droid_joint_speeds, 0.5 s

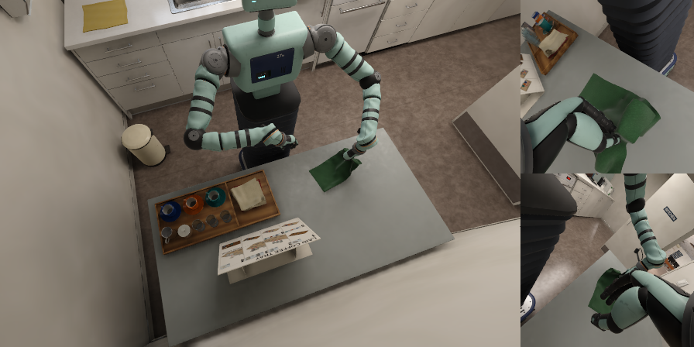R joints 62 45 -72 117 92 -58 6, 329 -9 1086, 0 0 -100, 0 100 0, 25, tips 13 20 104, 18 57 105, 3 58 105. L joints 35 52 -48 83 95 -87 -36, 429 324 942, 0 47 -88, 0 88 47, 0, tips 13 -29 105, 18 -41 105, 7 -41 106. Torso joints 441. Base. Camera 823 -292 2066, -38 11 -92, 32 95 -2

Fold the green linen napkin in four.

[0.00, 0.00, 0.00, 0.00, 0.00, 0.00, 0.00, 0.69, 0.000, 0.000, 0.000, 0.000, 0.000, 0.000, 0.000, 0.000, 0.000, -0.03, -0.01, -0.06, 0.22, -0.09, 0.00, 0.24, 1.00, 0.000, 0.000, 0.000, 0.000, 0.000, 0.000, 0.000, 0.000, 0.000, 0.000, 0.035, 0.058, 0.004]
